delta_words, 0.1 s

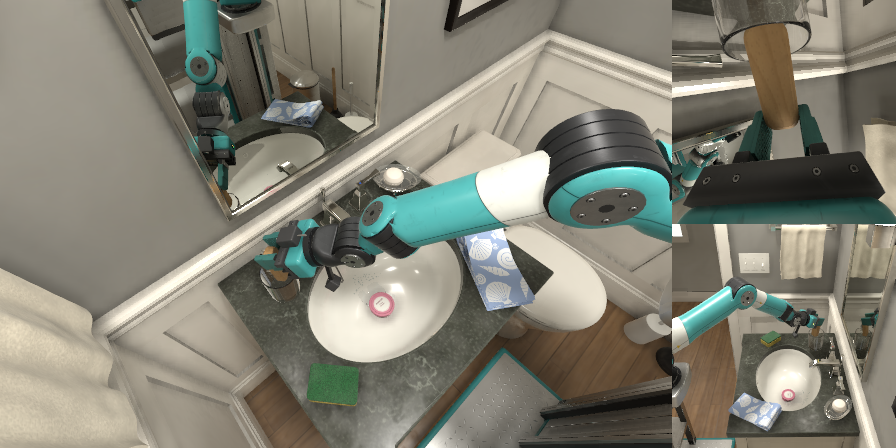R -150 530 306, -88 44 18, -21 -2 -98, 35. Camera 1567, -3 82 57, 100 4 0

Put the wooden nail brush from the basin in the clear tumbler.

R right 2 down 33 near 1 tipaway 0 close 11
